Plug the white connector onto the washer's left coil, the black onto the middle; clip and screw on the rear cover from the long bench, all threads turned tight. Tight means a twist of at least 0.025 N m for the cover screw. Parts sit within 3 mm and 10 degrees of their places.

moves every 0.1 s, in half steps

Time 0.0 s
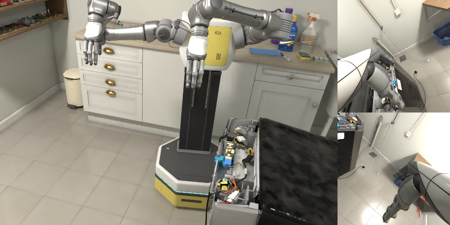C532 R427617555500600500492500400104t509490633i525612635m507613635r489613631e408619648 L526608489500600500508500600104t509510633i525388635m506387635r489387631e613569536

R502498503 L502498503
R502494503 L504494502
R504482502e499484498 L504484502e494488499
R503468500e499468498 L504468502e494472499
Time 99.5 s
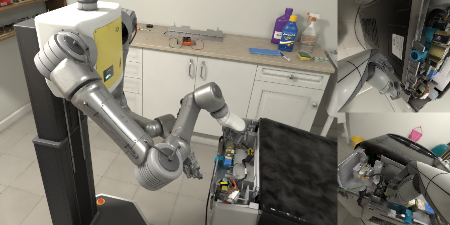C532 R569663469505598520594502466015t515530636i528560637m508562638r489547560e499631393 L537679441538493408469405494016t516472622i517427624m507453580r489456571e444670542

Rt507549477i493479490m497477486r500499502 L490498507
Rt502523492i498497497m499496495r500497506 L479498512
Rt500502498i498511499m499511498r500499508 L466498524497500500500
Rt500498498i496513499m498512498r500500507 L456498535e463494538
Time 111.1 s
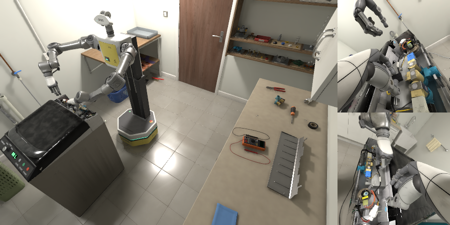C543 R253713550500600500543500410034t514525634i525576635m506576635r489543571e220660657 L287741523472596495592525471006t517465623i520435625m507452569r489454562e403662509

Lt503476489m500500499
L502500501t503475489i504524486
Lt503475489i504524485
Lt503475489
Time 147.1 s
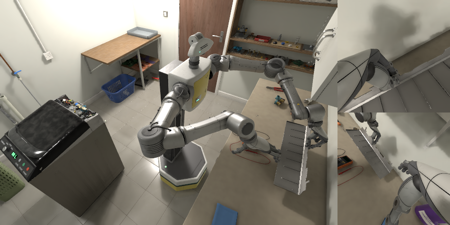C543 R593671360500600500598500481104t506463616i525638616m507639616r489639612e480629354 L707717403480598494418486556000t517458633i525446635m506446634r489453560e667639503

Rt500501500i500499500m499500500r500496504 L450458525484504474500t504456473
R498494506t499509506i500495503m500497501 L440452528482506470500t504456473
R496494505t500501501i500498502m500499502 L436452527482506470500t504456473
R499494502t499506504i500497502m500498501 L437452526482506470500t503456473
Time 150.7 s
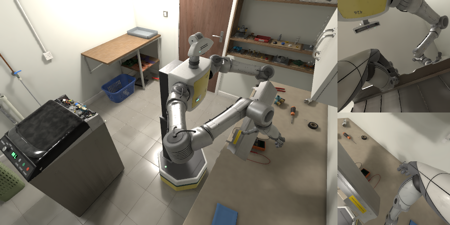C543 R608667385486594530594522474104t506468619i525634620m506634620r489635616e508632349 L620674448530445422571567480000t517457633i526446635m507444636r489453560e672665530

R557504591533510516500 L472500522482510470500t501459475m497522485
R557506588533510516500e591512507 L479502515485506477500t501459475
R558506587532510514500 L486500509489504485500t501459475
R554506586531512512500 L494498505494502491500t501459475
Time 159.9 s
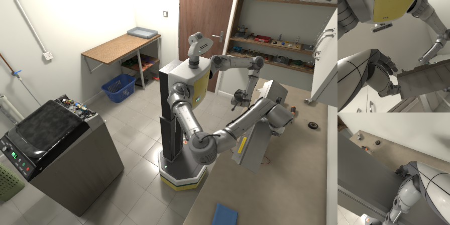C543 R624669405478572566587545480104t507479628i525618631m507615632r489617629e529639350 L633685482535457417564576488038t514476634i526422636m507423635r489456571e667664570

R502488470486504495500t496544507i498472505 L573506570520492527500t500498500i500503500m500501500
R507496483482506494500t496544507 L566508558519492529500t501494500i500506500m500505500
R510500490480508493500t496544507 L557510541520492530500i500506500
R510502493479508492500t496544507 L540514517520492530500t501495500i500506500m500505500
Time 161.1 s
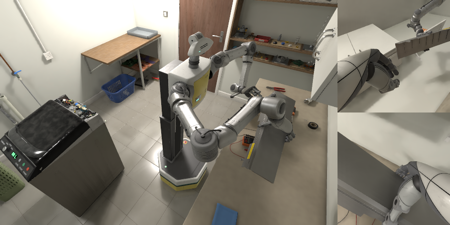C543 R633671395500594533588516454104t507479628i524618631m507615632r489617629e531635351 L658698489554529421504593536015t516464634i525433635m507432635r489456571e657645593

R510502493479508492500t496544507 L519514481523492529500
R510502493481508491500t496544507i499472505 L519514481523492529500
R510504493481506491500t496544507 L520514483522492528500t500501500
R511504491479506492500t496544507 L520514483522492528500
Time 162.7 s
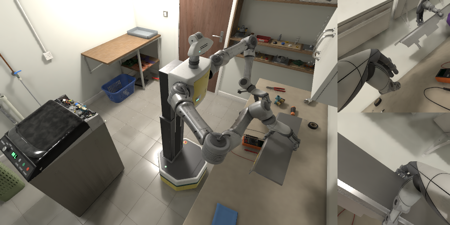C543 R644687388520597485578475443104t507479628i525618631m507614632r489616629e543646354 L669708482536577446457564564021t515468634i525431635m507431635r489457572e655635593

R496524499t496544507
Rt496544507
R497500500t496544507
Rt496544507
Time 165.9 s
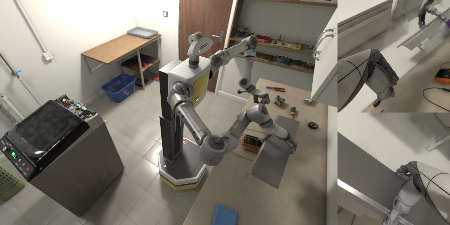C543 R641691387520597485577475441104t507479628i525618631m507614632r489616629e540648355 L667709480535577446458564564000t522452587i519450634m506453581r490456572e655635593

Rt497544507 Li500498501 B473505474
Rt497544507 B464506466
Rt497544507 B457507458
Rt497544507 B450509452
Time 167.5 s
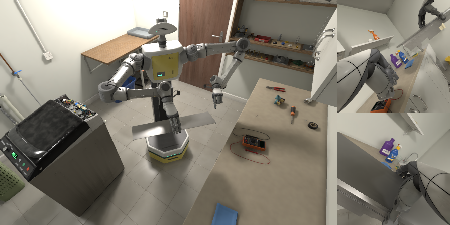C543 R501690427507597475526474407104t507479628i525618631m507614632r489616629e404649459 L579708485495576436506565576000t523452587i519448635m506453581r490456572e639635580

Rt497544507 B461507462
Rt497544507 B469505470
Rt497544507 B478503479
Rt497544507 B487502488
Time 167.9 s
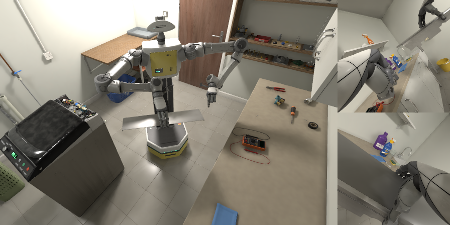C543 R487690438505597475518475405104t507479628i525618631m507614632r489616629e391649481 L569708490490576436512565575000t523452587i519448635m506453581r490456572e636635579

Rt497544507 B495500494
Rt497544507 B497494491
Rt497544507 B494485481
Rt497544507 B490475468
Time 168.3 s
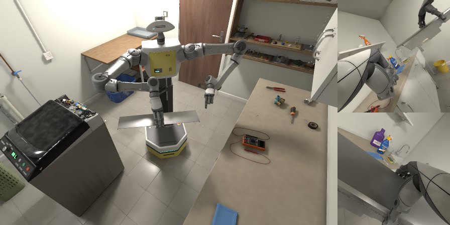C543 R478691438503597475514475404104t507479628i525618631m507614632r489616629e384649486 L562709486487577437515564575000t523452587i519448635m506453581r490456572e632635576

Rt497544507 B486467457
Rt497544507 B481460448
Rt497544507 B478454439
R502496504t497544507 B475449432
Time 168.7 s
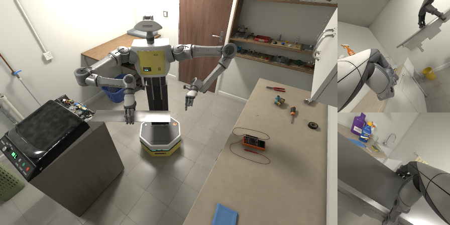C543 R430690447500597475498475403104t507479628i525618631m507614632r489616629e350648506 L521708481477576440527564571000t523452587i519448635m506453581r490456572e609635559

Rt497544507 B473445426
Rt497544507 B471442422
Rt497544507 B471440420
Rt497544507 B470440419
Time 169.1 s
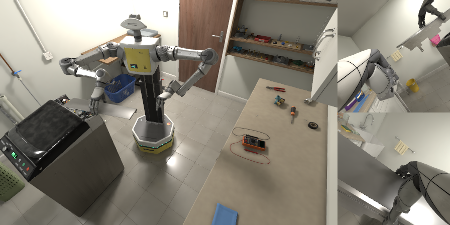C543 R370690471494597476476475406104t507479628i525618631m507614632r489616629e306648546 L466708483464577447543564563000t523452587i519448635m506453581r490456572e570635540

Rt497544507 B471442421
Rt497544507 B473445425
Rt497544507 B475448431
Rt497544507 B478453438
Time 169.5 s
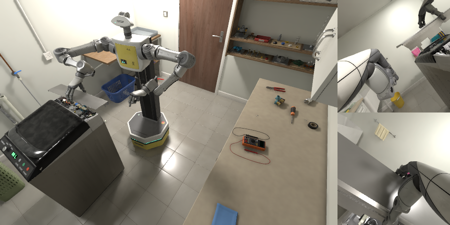C543 R319690506489597477457475413104t507479628i525618631m507614632r489616629e272648594 L416708497454577455555564553000t523452587i519448635m506453581r490456572e529635529

Rt497544507 B481460447
Rt497544507 B485467456
Rt497544507 B489475467
Rt497544507i499473505 B493484478
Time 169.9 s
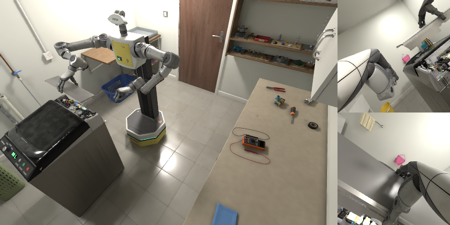C543 R295690530487597478447475419104t507479628i525618631m507614632r489616629e257649626 L390708510449577461561564546000t523452587i519448635m506453581r490456572e503635528

Rt497544507 B497493490
Rt497544507
Rt497544507
Rt497544507
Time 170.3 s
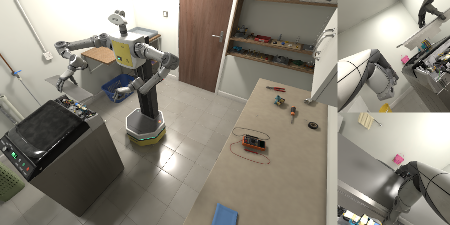C543 R294690530486597479446475420104t507479628i525618631m507614632r489616629e256649630 L389708509448577462562564545000t523452587i519448635m506453581r490456572e499635528

Rt497544507
Rt497544507
Rt498544507
Rt498544507
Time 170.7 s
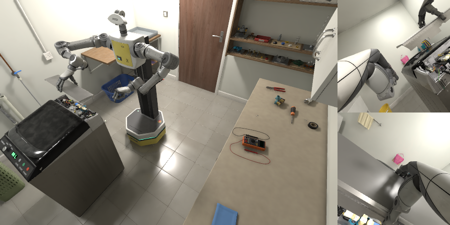C543 R294690531486597479446475420104t507479628i525618631m507614632r489616629e256649630 L388708510448576462562564545000t523452587i519448635m506453581r490456572e499635528

Rt498544507
Rt498544507
Rt498544507
R499502504t498544507 L495498506
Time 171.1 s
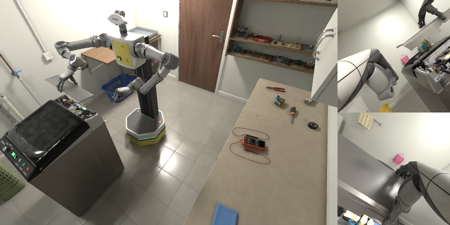C543 R294690531486597479446475420104t507479628i525618631m507614632r489616629e256649630 L389708510448576462562564545000t523452587i519448635m506453581r490456572e499635528

R498512506t498544507 L485502514501498498500
R495532506t498544507 L470506525501494498500
R491556506498498499500t498544507 L449514539502492497500
R488576506t498544507 L433520550505490494500e400550440
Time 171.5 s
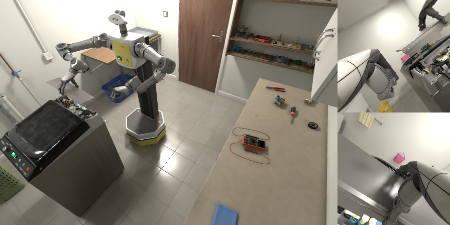C543 R293699531486597478447474419104t507479628i525618631m507614632r489616629e255654631 L381711515451578461561562549000t523452587i519448635m506453581r490456572e492640522

R487588508497498498500t498544507e498556516 L424522556506488492500e380560434
R489590509496498499500t498544507e500556517 L422522559505486494500e367566445
R490584510496496499500t498544507e503554517 L422524562505486494500e357574455
R491568509t498544507 L422524562505486494500e355574468
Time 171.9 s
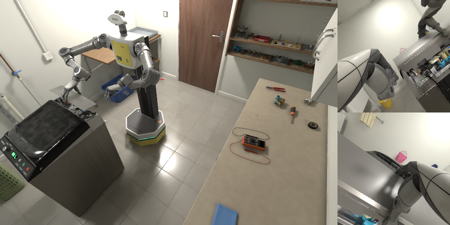C543 R290718532487596476448473419104t507479628i525618631m507614632r489616629e255665635 L365716527459582461559557558000t523452587i519448635m506453581r490456572e466653510

R495546506t498544507 L424522561505486494500e354568483
R499524504t498544507 L426522557505488494500e362564499
Rt498544507 L427522556505488494500e374558507
R500498503t498544507 L439518547504490495500e395548515
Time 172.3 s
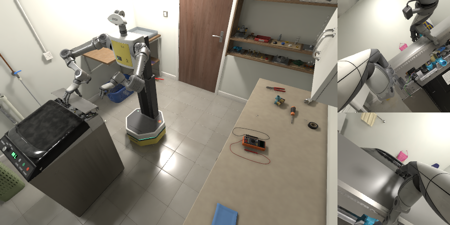C543 R290724533488596476448473419104t507479628i525618631m507614632r489616629e256670636 L349722538466586461556552565000t523452587i519448635m506453581r490456572e437668509

Rt498544507i498473505 L460510535502492497500e428530514
Rt498544507 L479504519
Rt498544507
Rt498544507 L500500503500500500500
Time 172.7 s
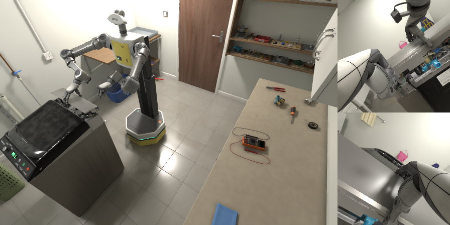C543 R290724533488596476448473419104t507479628i525618631m507614632r489616629e256670636 L345723541469586460555550567000t523452587i519448635m506453581r490456572e427672511

Rt498544507
Rt498544507 L502498501
Rt498544507
Rt498544507
R503496500t498544507 L503498500
Rt498544507m499489501
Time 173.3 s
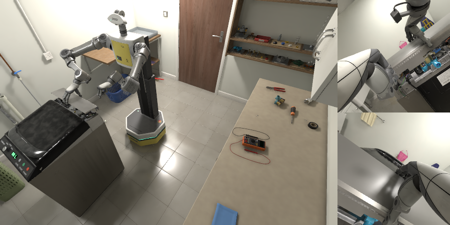C543 R290724533488596476448473419104t507479628i525618631m507614632r489616629e256670636 L345723541469586461555550567000t523452587i519448635m506453581r490456572e427672511

Rt499544507
R503496502t499544507
Rt499544507
Rt499544507
R502500501t499544507
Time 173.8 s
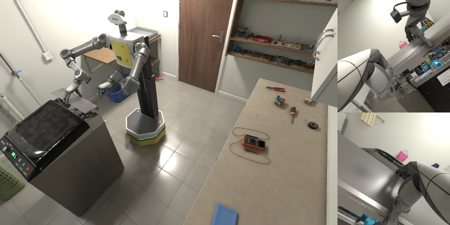C543 R290724532488596476448473419104t507479628i525618631m506614632r489616629e256670636 L345723541469586461555550567000t523452587i519448635m506453581r490456572e427672511

R502506501t498544507
R500514500499500502500t498544507
R500522500t498544507
R500528500497500500500t498544507
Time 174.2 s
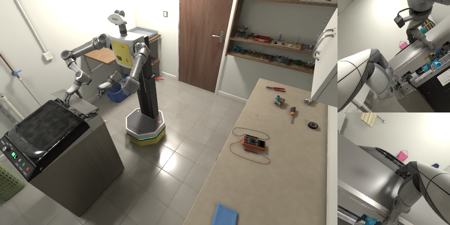C543 R289728532487596475448472419104t507479628i525618631m506614632r489616629e256672636 L345723541469586461555550567000t523452587i519448635m506453581r490456572e427672511

R500528500496500502500t498544507
R500520500t498544507
R502512501t498544507m500489501
R502504501t498544507
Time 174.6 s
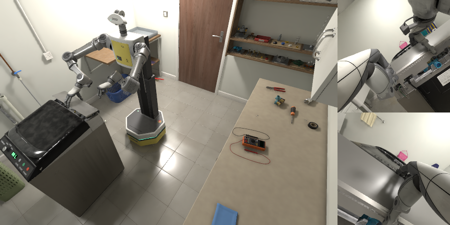C543 R289732532486595473449470420104t507479628i525618631m506614632r489616629e258677637 L345723541469586461555550567000t523452587i519448635m506453581r490456572e427672511

Rt498544507
Rt498544507
Rt498544507
Rt498544507
R502500501499500502500t498544507
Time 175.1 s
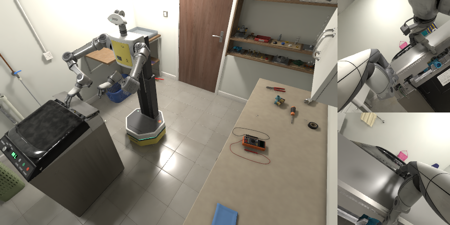C543 R289733532486595473449470420104t507479628i525618631m507614632r489616629e258677637 L345723541469586461555550567000t523452587i519448635m506453581r490456572e427672511

R502504501498500503500t498544507
R502510501496500505500t498544507
R500512500496500505500t498544507
R498512499t498544507i499474505e504508495
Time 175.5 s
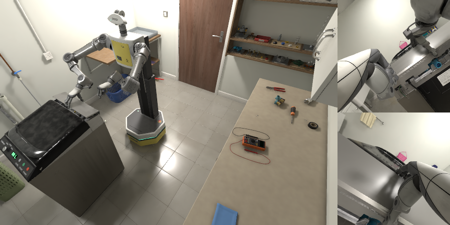C543 R289735531484594471449467420104t507479628i525618631m507614632r489616629e258680637 L345723541469586461555550567000t523452587i519448635m506453581r490456572e427672511

R498510499t498544507e505506494
R501506498t498544507e504504495
R501504498t498545508r499493502e504502495
Rt498545508m500490501e502504497
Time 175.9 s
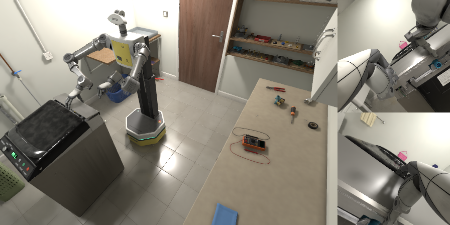C543 R288737531484595473449469420104t507478628i525617631m507614632r489615630e259680636 L345723541469586461555550567000t523452587i519448635m506453581r490456572e427672511

Rt499546508
Rt499546508r500494502 L502498501
Rt499546508
R500500503t499537508i499481504m500492500r500495501
Rt499513504i499493502m500497500r500498500
Rt500499500i500501500m500501500r500500499
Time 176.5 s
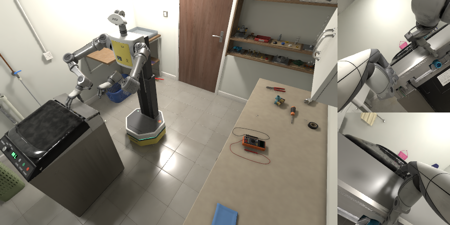C543 R288737531485595473449469420104t507477627i525617631m507614632r489615630e259679636 L345723541469586461555550567000t523452587i519448635m506453581r490456572e427672511

Rr500501499
Rt500499499i500500499m500501499
Rt500499500i500500499m500501499r500501499
Ri500501498m500502498r500502499
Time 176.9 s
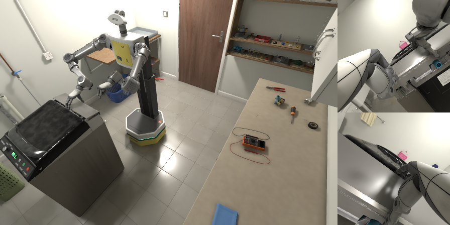C543 R288737531484595472449468420104t507475626i525619630m507615632r489617629e259680636 L345723541469586461555550567000t523452587i519448635m506453581r490456572e427672511

Rt500500499i500501499
Rt500498498
Rt500501499m500501499
hold
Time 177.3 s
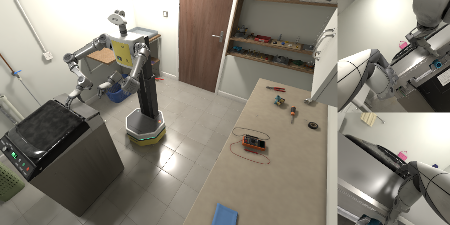C543 R288737531484595472449468420104t506468622i525620629m506617631r488619628e259680636 L345723541469586461555550567000t523452587i519448635m506453581r490456572e427672511

Rt501506503
Rt501508504i500499501
R501496498t501506501i500501500m500503498r500501499
R502492501t501503498i500502499m501504498r500502499
R502482501t501503498m501505497
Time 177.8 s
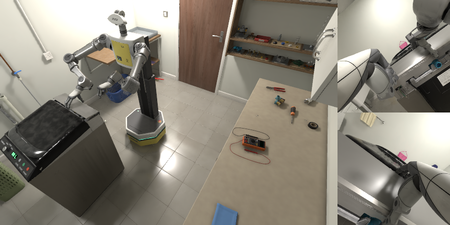C543 R288737531484594472449467420104t508480627i525622628m507620629r488621627e259680636 L345723541469586461555550567000t523452587i519448635m506453581r490456572e427672511

R503470502t500502499i500500499
R501458506t500503501r500499500
R494450518500498500500t501505501m500498500e483462513
R485446534504494498500t501508502i500497501m500497501
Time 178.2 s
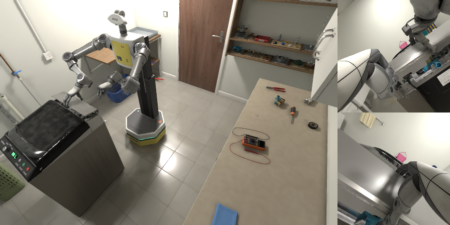C543 R288730532484594471450467420104t508482627i525625626m507623627r488623626e257676638 L345723541469586461555550567000t523452587i519448635m506453581r490456572e427672511

R471442553510490497500t501509503i500496501m500496501r500497501 L503486502
R461442571514488495500t501509503m499495502 L500472503
R455440581515486493500t501510503i500495502r500496501e468412588 L486460502501504498500e495466494
R453440585516484495500m499494502r500496501e476406594 L467458501502510497500e488452493
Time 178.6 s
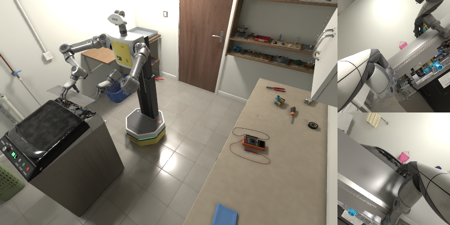C543 R280719546489597478456475414104t508483627i525624626m507622628r488623626e250661653 L344718541469587461556550567000t523452587i519448635m506453581r490456572e427669510

R451440583516484495500t501510503i500495503m500494502e486406594 L441472499502518494500e479450495
R452440579516486495500t501511503i500494503r500496501e494408592 L418496497503526492500e474456498
R454442580516486495500m500493502r501496501 L404510496504530491500i499499500e466464502
R455440581516482495500t501510503i501492503m501493502r501497501 L398514495505530489500e462468504
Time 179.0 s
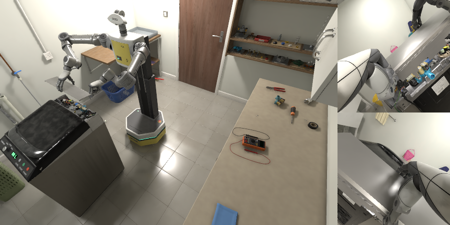C543 R270707563494599488464487408104t509488629i523624627m505619629r488619626e248642674 L327717541468589468569545557000t523452587i519452633m506453581r490456572e421660510

R458442581516482495500t500501501r500501500 L395516495507532490500e460476508
R457446575515486493500t498483494i500506497m501507497r500506497 L394516497507534490500e459476509
R468460558512490494500t497480494i500510495m500513494r500510494 L396518496506534492500i500501500e453482513
R480472537510492497500i500510495m500513494r500510494 L403516494506530492500e448484517
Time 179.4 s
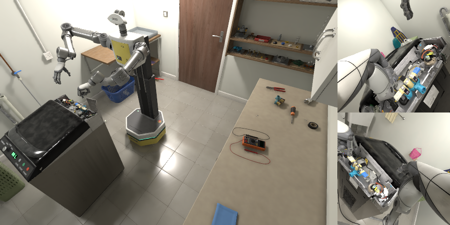C543 R261697579500600497474497404104t508480627i525624627m507622628r489624624e253628690 L305721540470593479584536541000t523452587i519448634m506453581r490456572e410654512

R491484519t499491497i500506497m500508496 L426512496505524494500i500500501
R498492506t499496498 L454506499502516497500
L480502500
L497500500
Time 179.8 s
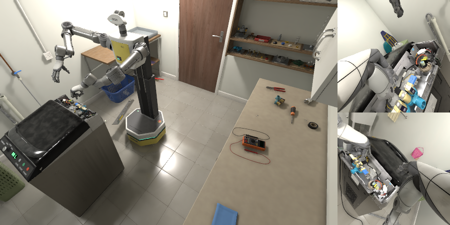C543 R259695581500600500475500403104t507475626i525629624m507630624r489630620e254626693 L293723540471595485589532531000t523452587i519449634m506453581r490456572e404653515

hold
Rt500496498
hold
hold
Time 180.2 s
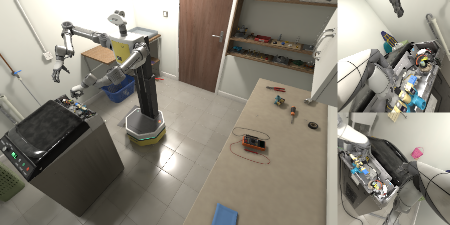C543 R260695581500600500475500403104t507474626i525629624m507630624r489630620e254626692 L293723540471595485589532531000t523452587i519449634m506453581r490456572e404653514

hold
L504500501
R504498501
hold
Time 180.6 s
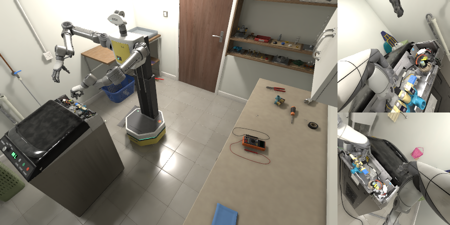C543 R260695581500600500475500403104t507473626i525629624m507630624r489630620e254626692 L293723540471594485589532531000t523452587i519449634m506453581r490456572e404653514

hold
R502498497504500501500
R502498494510502500500
R499496487517504500500
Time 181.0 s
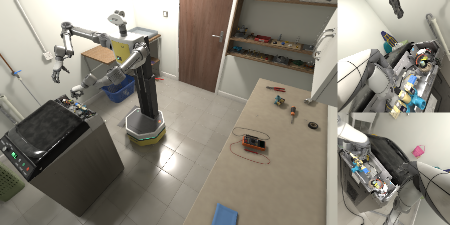C543 R259696580500600505475505403104t507473626i525629624m507630624r489630620e253626690 L293723540471594485589532532000t523452587i519449634m506453581r490456572e404653514

R497494483526506502500
R497492480530506502500
R498492479533506502500
R497494480535506503500
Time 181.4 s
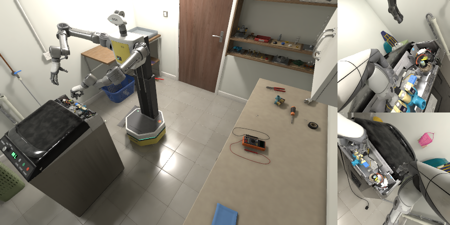C543 R258695577500596527470526408104t507473626i525630624m507630624r489630620e251624676 L293723539471595485589532532000t523452587i519449634m506453581r490456572e404653514

R497494480535508503500
R497494480533508502500
R497494483530506502500
R499496487523504502500e507490436
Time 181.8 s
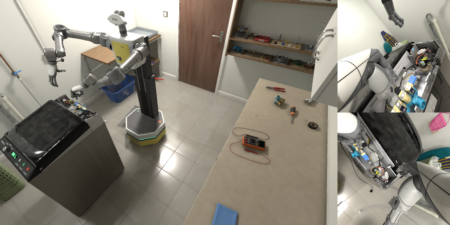C543 R257694574501587549465546418104t507473626i525630624m507630624r489630620e252622660 L293723539471595485589532531000t523452587i519449634m506453581r490456572e404653514

R500496493515502503500
R502496497506500502500
hold
R503498502
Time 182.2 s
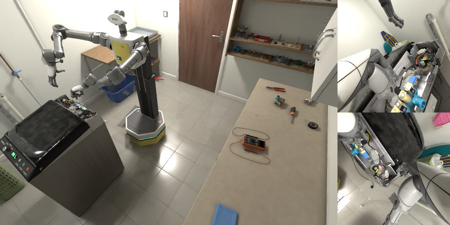C543 R256693573501585552465549420104t507473626i525630624m507630624r489630620e253621655 L293723540471594485589532531000t523452587i519449634m506453581r490456572e404653515

hold
L503496500
R506494502497498500500 L503484500
R510490507493494500500 L504466501
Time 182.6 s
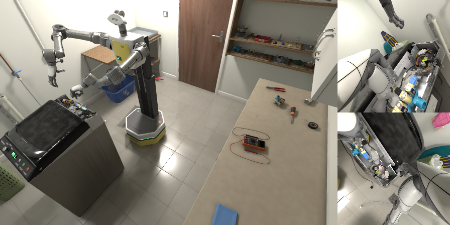C543 R257693574500586551466548419104t507473626i525630624m507630624r489630620e252621655 L293721539471595485589532531000t523452587i519449634m506453581r490456572e404652514

R514482515484490498500 L506438499e504448495
R519478521478486496500 L512420497501500498500e510428497
R522472524475484494500 L529424487504496495500e525428493
R525472523474482496500 L551444471505492494500e547442487
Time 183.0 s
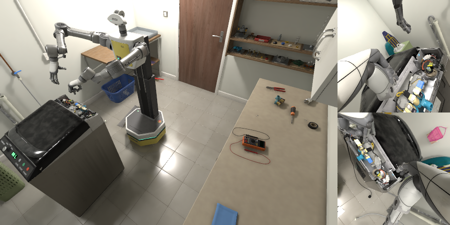C543 R260689577498593537476535410104t507473626i525630624m507630624r489630620e252620667 L297707538473595486589530534000t523452587i519449634m506453581r490456572e407640513

R525470520474482496500 L574464453507490490500e562446486
R525474520472482494500 L590482442509488487500e575452485
R522474521472482494500 L594488440509488487500e578460488
R521472525472482494500 L592490441508488486500e578460492
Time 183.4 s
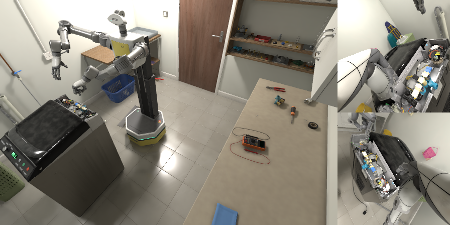C543 R264684580497599517490516402104t507473626i525630624m507630624r489630620e253620683 L315703526482598490588521543000t523452587i519449634m506453581r490456572e423630510

R520474524475482494500 L594490442508488486500e578456498
R518478523478484493500 L594488442508486486500e578456502
R514482515484488495500 L594488440509486487500e574458507
R510488510490492497500 L594490440509488487500
